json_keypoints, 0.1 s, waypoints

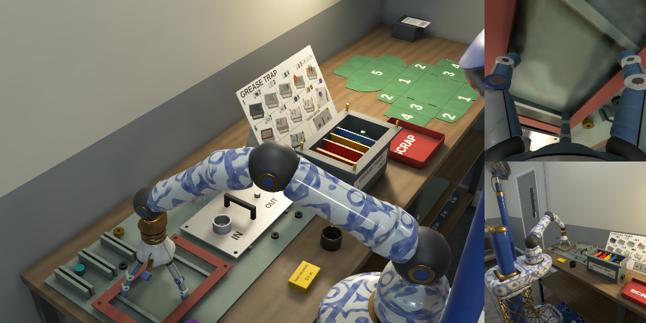R 597 207 26, 0 1 -100, 100 2 0, 142, tips 0 -80 146, 76 45 143, -76 45 143. Base. Camera -133 813 1057, 50 -64 -59, -79 -61 -1
{"arm": {"points": [596.9, 206.4, 145.8, 516.2, 205.5, 25.5, 678.3, 209.3, 26.1], "thumb": [0.0, -79.8, 145.9], "index": [76.3, 44.8, 142.9], "middle": [-76.2, 44.9, 142.8]}, "base": [0.0, 0.0, 0.000]}

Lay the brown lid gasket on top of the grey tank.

{"arm": {"points": [581.2, 129.4, 232.8, 501.4, 129.2, 112.0, 663.5, 131.5, 113.7], "thumb": [0.0, -89.5, 141.6], "index": [80.5, 50.3, 139.2], "middle": [-79.9, 50.2, 139.8]}, "base": [0.0, -0.5, 0.000]}
